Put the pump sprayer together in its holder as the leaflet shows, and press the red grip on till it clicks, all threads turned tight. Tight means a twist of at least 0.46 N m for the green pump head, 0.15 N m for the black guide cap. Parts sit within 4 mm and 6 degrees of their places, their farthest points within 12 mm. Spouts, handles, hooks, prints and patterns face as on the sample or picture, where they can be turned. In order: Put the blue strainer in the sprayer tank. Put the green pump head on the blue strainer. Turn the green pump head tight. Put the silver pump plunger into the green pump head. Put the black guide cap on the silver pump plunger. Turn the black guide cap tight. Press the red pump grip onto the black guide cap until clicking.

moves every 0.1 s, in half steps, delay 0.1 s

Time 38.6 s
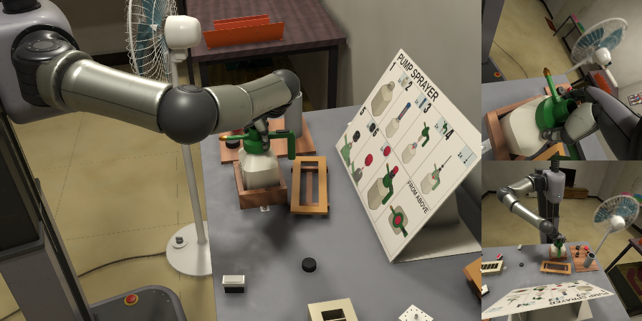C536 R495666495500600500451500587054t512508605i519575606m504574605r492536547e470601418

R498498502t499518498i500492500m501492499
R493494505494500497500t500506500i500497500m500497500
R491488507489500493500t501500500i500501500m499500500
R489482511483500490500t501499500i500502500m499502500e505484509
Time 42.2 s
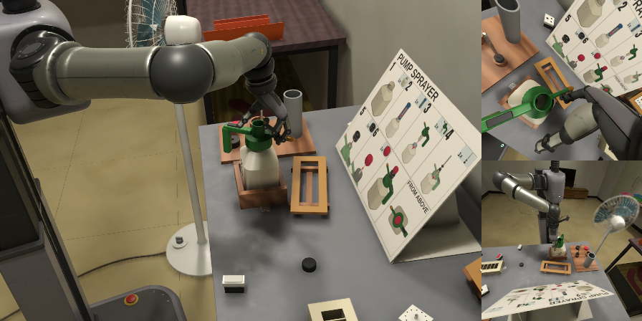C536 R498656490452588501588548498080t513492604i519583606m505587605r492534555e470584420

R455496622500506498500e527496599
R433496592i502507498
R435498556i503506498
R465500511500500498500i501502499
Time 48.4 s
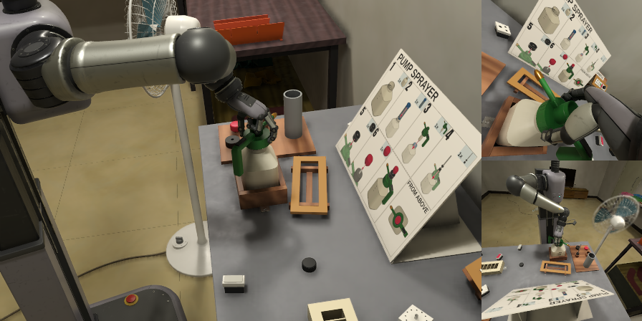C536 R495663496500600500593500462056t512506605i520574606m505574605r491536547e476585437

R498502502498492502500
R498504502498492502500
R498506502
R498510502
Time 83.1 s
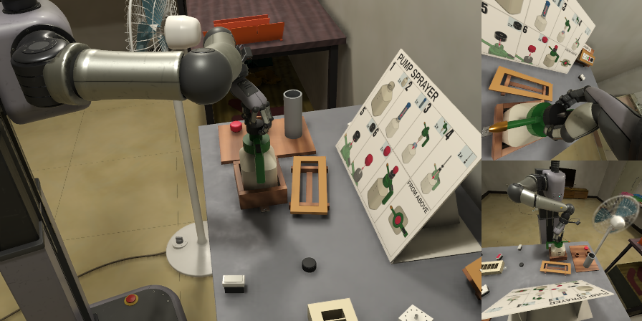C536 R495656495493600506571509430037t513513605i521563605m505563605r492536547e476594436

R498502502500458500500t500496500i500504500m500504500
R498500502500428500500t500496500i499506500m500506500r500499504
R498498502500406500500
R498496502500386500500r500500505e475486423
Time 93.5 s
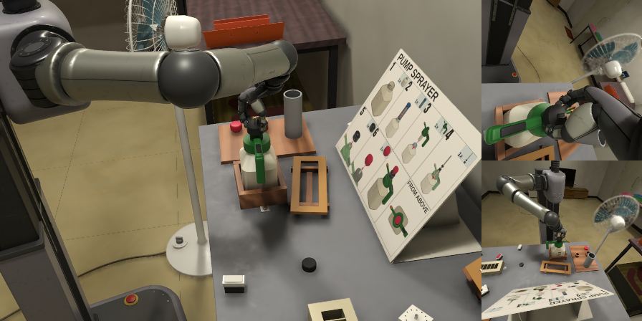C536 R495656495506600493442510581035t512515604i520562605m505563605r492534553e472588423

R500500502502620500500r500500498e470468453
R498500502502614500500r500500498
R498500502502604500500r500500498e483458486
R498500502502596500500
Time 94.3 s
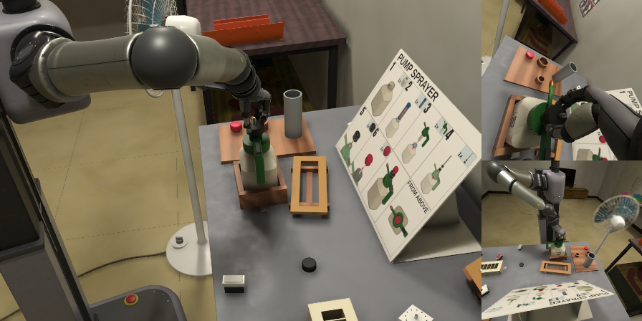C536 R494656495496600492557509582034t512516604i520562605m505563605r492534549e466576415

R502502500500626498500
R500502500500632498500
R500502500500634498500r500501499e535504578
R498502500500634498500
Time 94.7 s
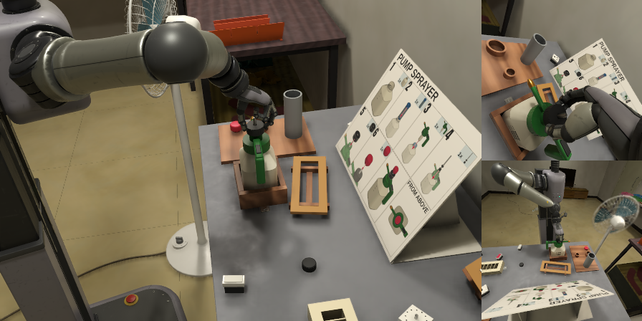C536 R494656495492600497597509524034t513516604i520562605m505563605r492535548e469577421

R498502498500636500500
R496502498498634500500e526518587
R496502500498628500500
R494502499498618500500
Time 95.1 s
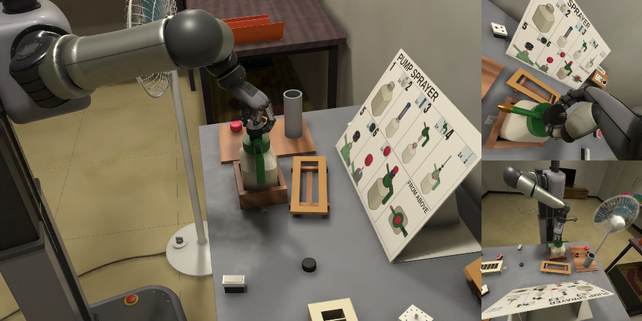C536 R495656495493600505586508449034t513516604i520562605m505563605r492536547e474578435

R494502499498598502500e512522549
R494502499500578502500
R494502499500548502500
hold
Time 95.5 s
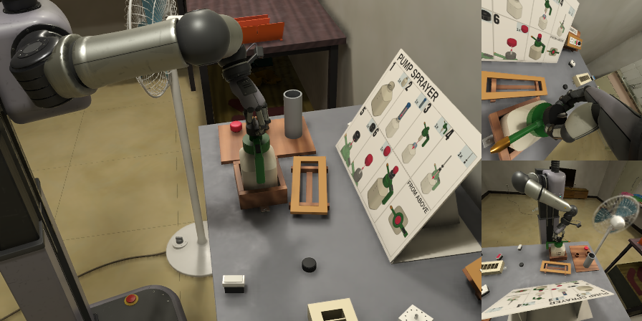C536 R495656495497600508546508412034t513515604i520562605m505563605r492536547e476581444

R496500502498508502500
hold
hold
Rt500512498i499493499m500494499
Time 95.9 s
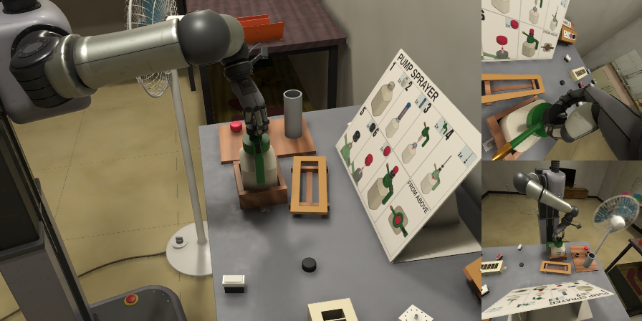C536 R495656495497600507540508409034t513515604i520562605m505563605r492536547e477582446

R496498500t500505500i500497500m500498500
Rt500499500i500501500m500501500
R496500500500498500500t500498500i500502500m500502500
R496500502500482500500t500497500i500503500m500503500
R496502502500460500500t500496500i500504500m500504500
R498500502500430500500t500495500i500506500m500505500r500499503e495488467
R498500502500406500500t500497500i499505500r500498505
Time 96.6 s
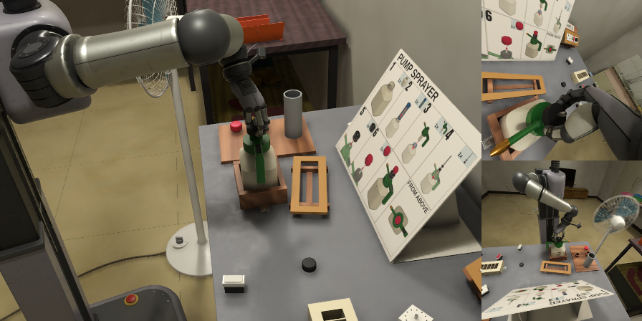C536 R495656495496600507548508413041t513512605i521565605m505566605r492536547e476581445

R498498502500386500500r500498505e488486437
R498498502500376500500t499500500r500499505
R498498502500370500500
R498498504500366500500e472496409
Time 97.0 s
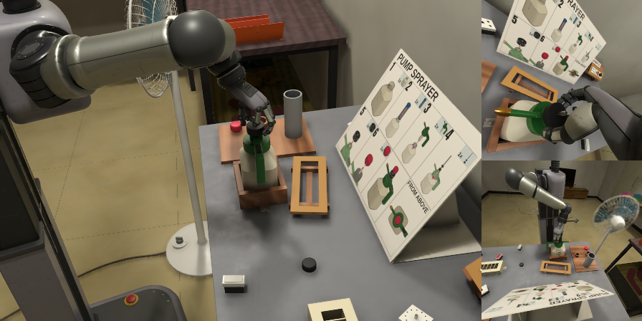C536 R495657495492600503589508456048t513509605i520570605m505570605r492533553e475578436

R498498504498366500500
R498498502498366500500
R498498502500368500500
R496498502500372500500e472494451
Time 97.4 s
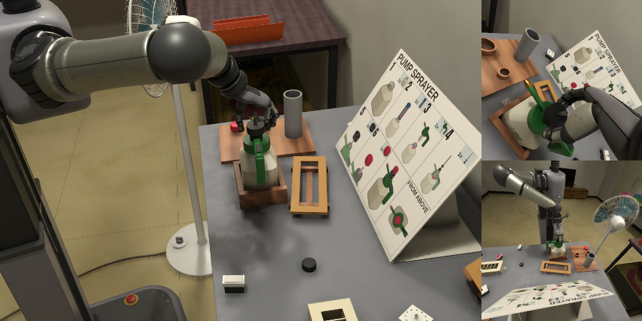C536 R494657495492600496594509532048t512509605i520570605m505570605r492533555e470577421

R496496504500384500500
R498496504502396500500e493494489
R502496504502406498500
R502498504502408498500e505532492
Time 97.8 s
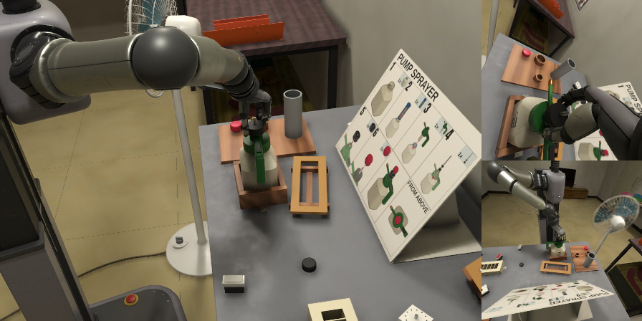C536 R494656495495600491551510586048t512509605i520570605m505570605r492533555e466576415

R500498502500402498500
R496498502500390500500e517558508
R496498502500378502500
R496498504500370502500
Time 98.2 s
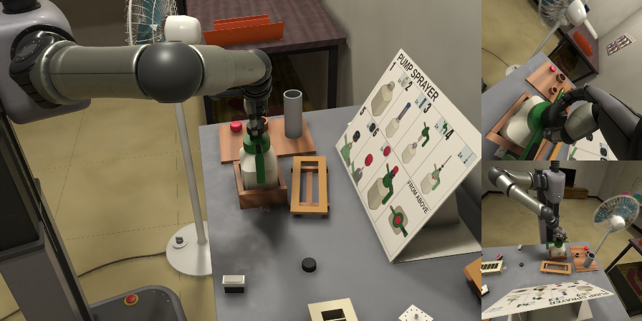C536 R495656495501600490497510599048t512509605i520570605m505570605r492533555e467582415

R496498504502368502500
R496498504502372500500e532522571
R496498502502390500500
R496498500500414500500
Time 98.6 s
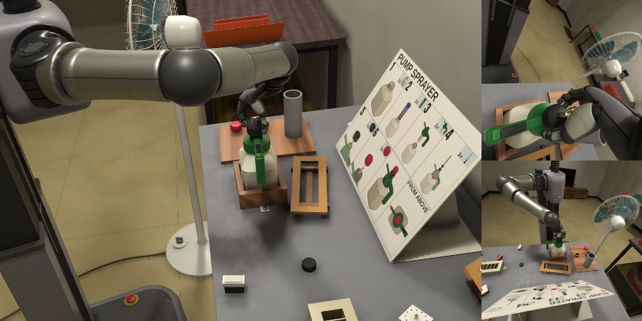C536 R494656495506600494429509570048t512509605i520570605m505570605r492533555e473588425

R498498500500446500500
hold
hold
hold
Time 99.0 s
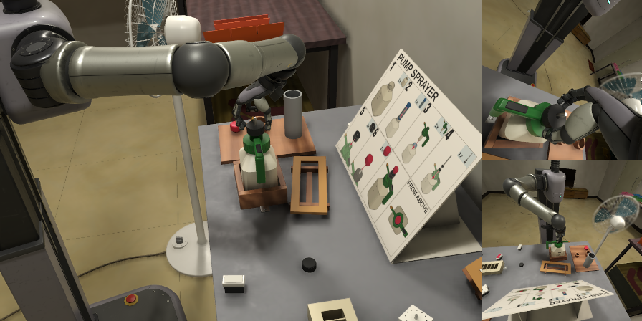C536 R494656495508600497408508538048t512509605i520570605m505570605r492533555e475589432

hold
Rt500505500i500495500m500492500
R498496502m500490500
Rt500505500i500495500m500495500
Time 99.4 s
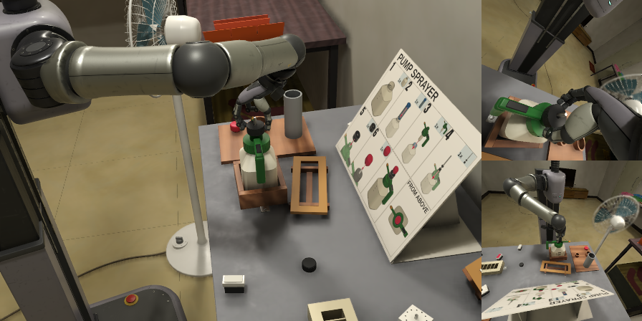C536 R494656495508600497408509537043t512511605i520568605m505566605r492533555e475589432

R498496502500502500500t500504500i500495500m500496500
R498500502500518500500t500499500i500495500m500501500
R498500502500538500500t500502500i500499500m500498500
R498500502500566500500t501509499i500498500m500496499r500501499e486500455
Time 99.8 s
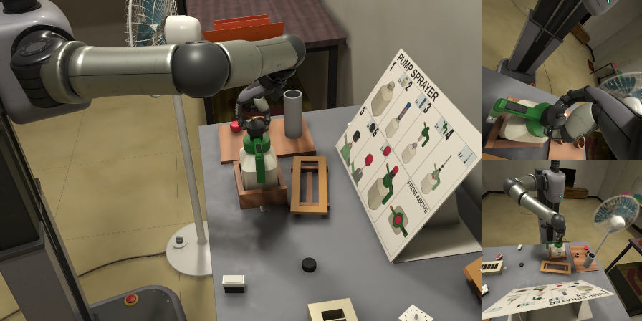C536 R494656495508600497410509542038t512512605i520563605m505563605r492533555e475589432

R498500502500588498500t501512498i500497499m500495498r500500497
R500500502500608498500
R500500502500620500500t501512498i499494499m500493498r500500498
R500500502500624500500t502512498i499493499m500492499r500500498e467472441
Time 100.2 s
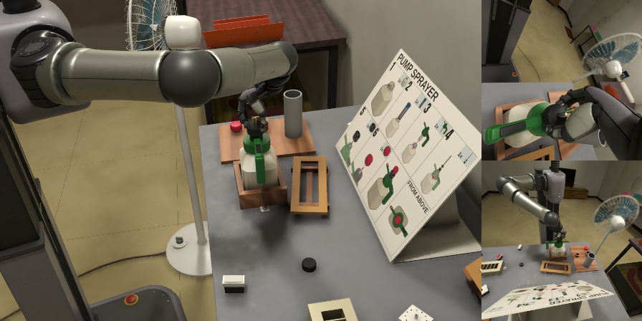C536 R495656495506600493443510581035t512515604i520563605m505563605r492534552e472587423

R500500502502624500500t502514497i499492499m500491498r500500498
R500500502502614500500t502515497i499492499m500490498r500500498
R500500502502602500500r500500498e485450491
R498500502502590500500r500500498
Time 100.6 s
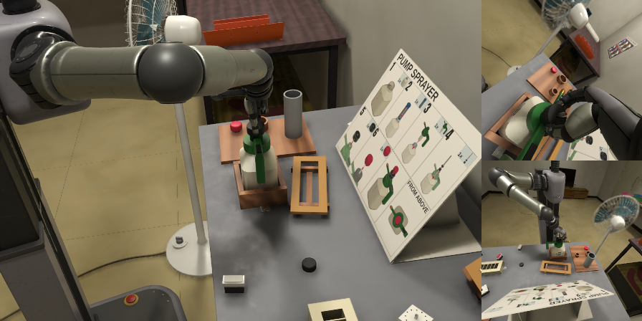C536 R495656495500600491509509599034t512515604i520562605m506562605r492534550e467581415

R498502500500584500500r500501498e495470506
R498504500500588500500
R500504498500598500500t506515497m499490497
R502506498500612500500
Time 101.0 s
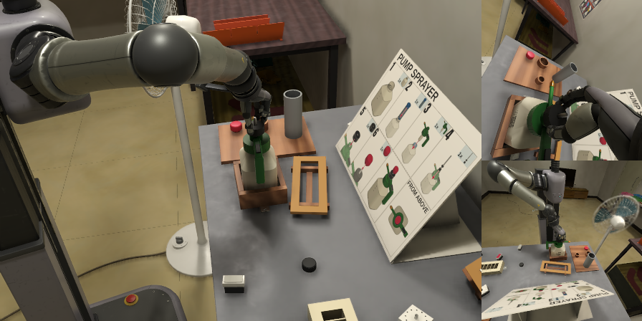C536 R494656496496600492556509582034t509516604i520562605m506563605r492535548e466575416

R502508498500622500500t508515498m499489497r499501499
R504508496500624498500t511515498m498487497
R505510494500620498500t515515498r500501499e532514563
R503510490498608500500
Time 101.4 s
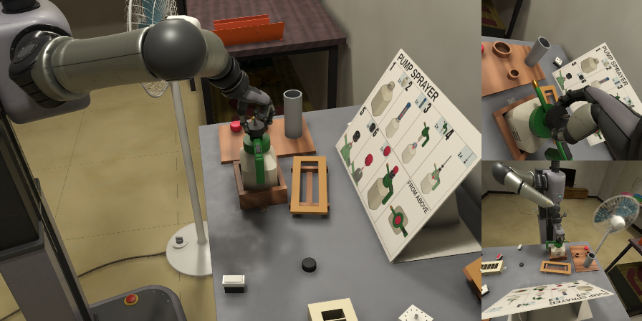C536 R494657497492600497595508531031t500517603i521557605m507564605r491536547e469576421

R503512488498594500500t521513499i497500500m497490498
R501512486496576502500t518511499i498504501
R499512484498558502500t509505500i500504501m497493499
R495510486498536504500t497498500i501503500m498498500
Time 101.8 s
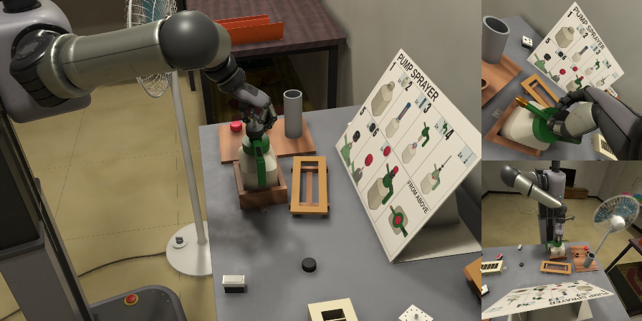C536 R495657497493600502598507481020t517525603i519557605m507558603r492536547e473577431

Rt495495501i501502500m499501501r500500501
Rt496494501m499504502r500498508
Rm499504503
Rr500499507
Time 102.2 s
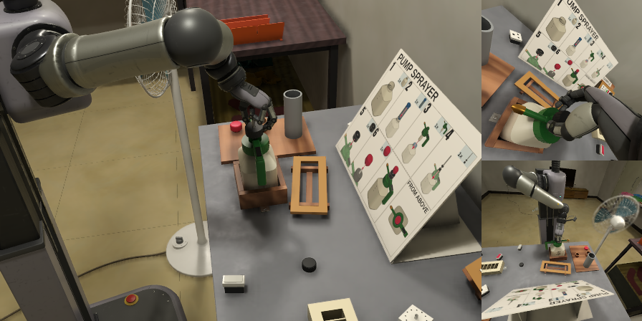C536 R495657497493600503596507472026t513520604i520559605m507559603r492534550e474577434

R495510486498506502500m498503503r500500505
R495510486498520502500r500500503
R495510486498536504500m497503502r500500504
R495512486498558504500e510516527
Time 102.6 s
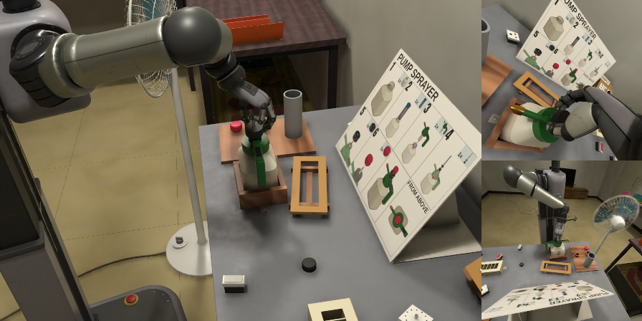C536 R495656497494600503594507467028t513518604i520559605m508560605r492534554e474577435

R493514483500574504500m496503501r500500504e513524535
R491512491500584502500m496501500e512526541
R492510495500586502500m497499500e510524541
R492506499500576502500e509520537
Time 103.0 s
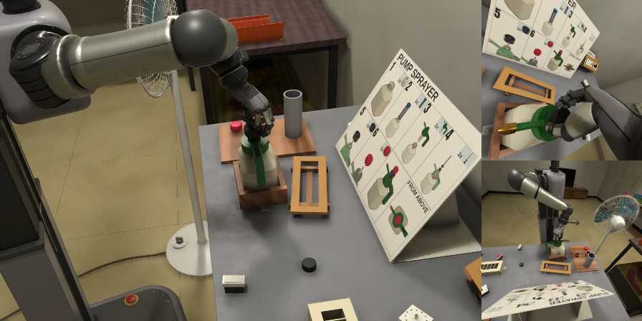C536 R495658495495600506573508432032t513517604i520560605m504564606r492534557e476579440

R494504499500560502500t499502500m498496499e506516527
R492502499500538502500t500503500m499496499r500500499
Rm499495499
Rt501505500r500500499
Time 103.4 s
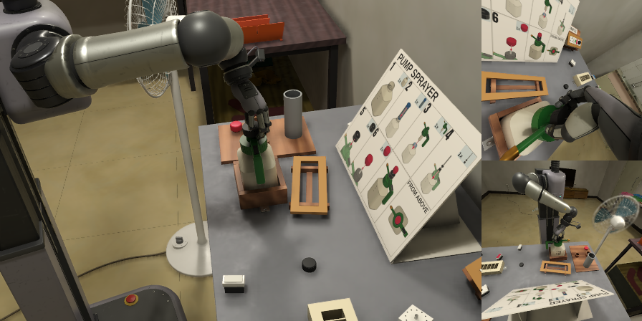C536 R495658495497600507548508412033t511515605i520560605m504563606r492534557e477582445

Rt502506500m499495499r500500498
Rm500494499
R492500499498504504500t503507500
R494500499498516504500t503507499m500493498
R494500499500530502500t503508499
R494502501500542502500m500492498
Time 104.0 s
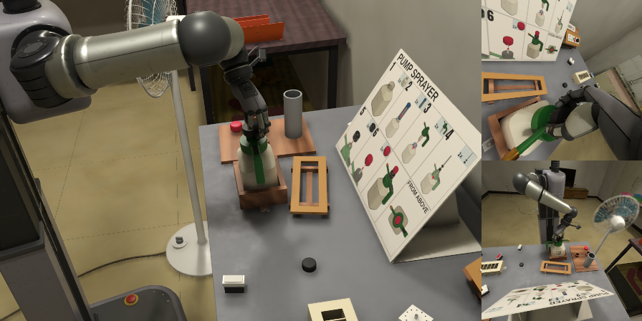C536 R495658495497600507545508411032t512516605i520560605m505563606r492534555e477582446

R494504501500548502500
R494506501500544502500t504509498r500499499e503520510
R492506501500538502500t505510498m499492498
R492506499500524502500t506511498m498492498
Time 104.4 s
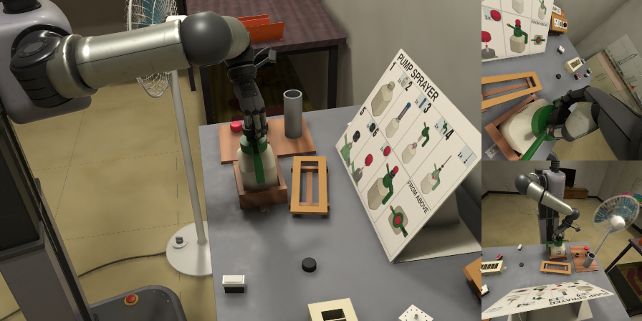C536 R495658495499600508522508403033t510515605i520560605m506562606r492534555e477583448

R492504501m498492498
Rt507512498
Rt507513498r500500501
hold
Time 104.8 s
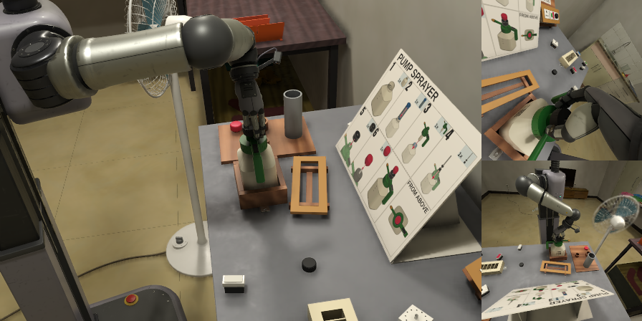C536 R495658495500600508512508401032t510515605i520560605m507561605r492534555e477585448

Rt508508498i500506500m497497499
Rt508503499i500511501m497504500
R492502501t508501499m496505499
Rt505499500i500505500m496506500
R494500501500500502500t502497500m497506501r500499501
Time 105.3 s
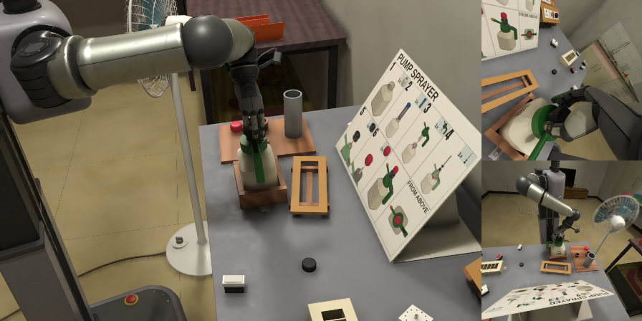C536 R495659495500600508512508401038t518517604i520570606m504564604r492534555e477585448

R496500502500486502500t496493501m498506501r500500501
R498500500500466502500t494493501r500501500
R498500500500442502500t495495500m499505501r500501500
R498498500500422500500m500505501e496484474
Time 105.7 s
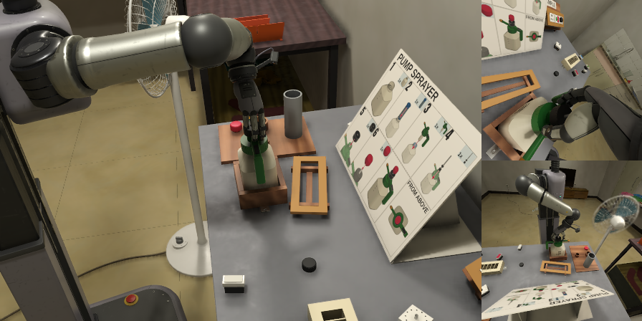C536 R495659495498600508523508403046t514510605i520570605m502568604r492534556e477584448

R498496500500402500500
R500494502500390500500m502501500e492480451
R500492504500382500500m503499500
R498492504500380500500
